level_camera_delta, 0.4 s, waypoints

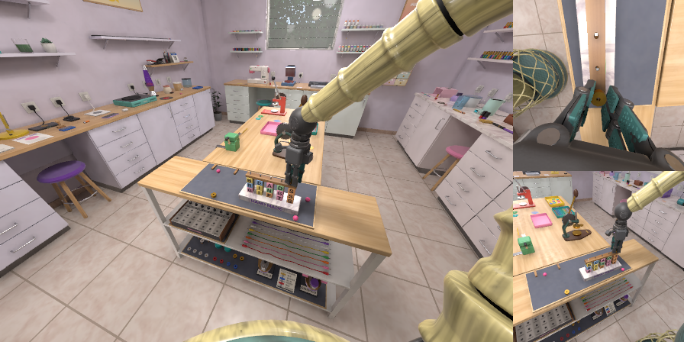R 145 417 523, 0 100 0, 64 0 77, 22. Base. Head -12 36. Camera 579, 0 59 81, 100 0 0

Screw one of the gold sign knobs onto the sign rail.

R500502499499503499511 B500500500
